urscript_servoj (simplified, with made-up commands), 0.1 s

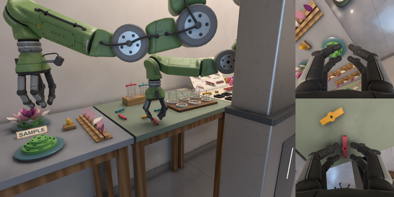R joints -41 -24 62 57 141 117 -66, 360 46 835, -1 0 -100, -39 -92 0, 27, tips 18 -21 146, 18 21 147, -18 21 146, -18 -22 146. L joints 53 -23 90 47 117 151 28, 319 515 1007, 0 0 -100, -80 60 0, 16, tips 18 16 146, 18 -16 146, -18 -16 146, -18 16 146. Torso joints 771. Base. Camera -314 540 1149, 80 -54 -26, -56 -82 -4
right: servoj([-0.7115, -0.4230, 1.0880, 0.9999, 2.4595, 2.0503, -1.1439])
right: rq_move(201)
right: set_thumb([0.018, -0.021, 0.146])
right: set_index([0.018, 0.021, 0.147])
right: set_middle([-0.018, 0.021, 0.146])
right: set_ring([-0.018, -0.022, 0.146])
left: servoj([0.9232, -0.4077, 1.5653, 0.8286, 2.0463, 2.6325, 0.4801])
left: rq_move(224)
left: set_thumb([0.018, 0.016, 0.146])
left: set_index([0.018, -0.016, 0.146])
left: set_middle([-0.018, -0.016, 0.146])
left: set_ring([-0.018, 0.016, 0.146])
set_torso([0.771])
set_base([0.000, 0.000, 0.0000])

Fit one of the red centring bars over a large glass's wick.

right: servoj([-0.7100, -0.4053, 1.0449, 0.9935, 2.4873, 2.0009, -1.1187])
right: rq_move(218)
right: set_thumb([0.018, -0.016, 0.146])
right: set_index([0.018, 0.017, 0.147])
right: set_middle([-0.018, 0.017, 0.146])
right: set_ring([-0.018, -0.018, 0.146])
left: servoj([0.9232, -0.4078, 1.5647, 0.8293, 2.0474, 2.6323, 0.4801])
left: rq_move(223)
set_base([0.000, 0.000, 0.0001])
